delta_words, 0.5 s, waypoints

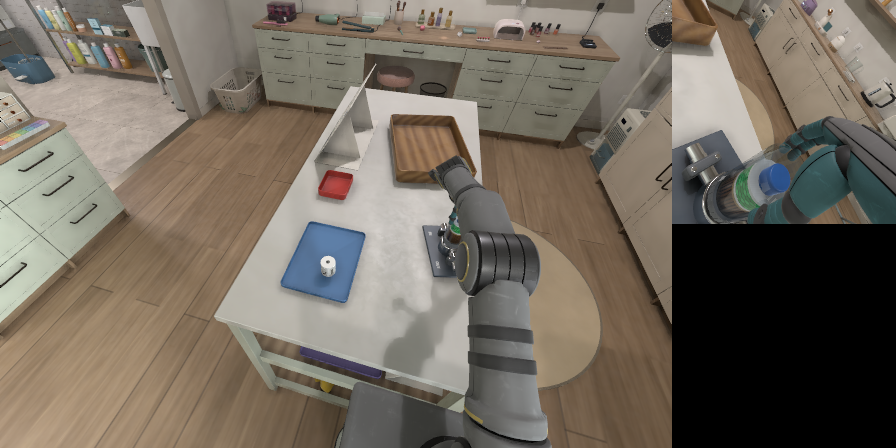R 359 604 565, -1 100 0, 97 1 24, 62, tips 12 1 104, 18 76 105, 4 77 105. Base. Head 16 48. Camera 1556, 0 74 67, 100 0 0

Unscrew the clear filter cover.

R left 3 up 1 cw 13 tipright 1 close 8t501506500i500495500m500495500 B500500500
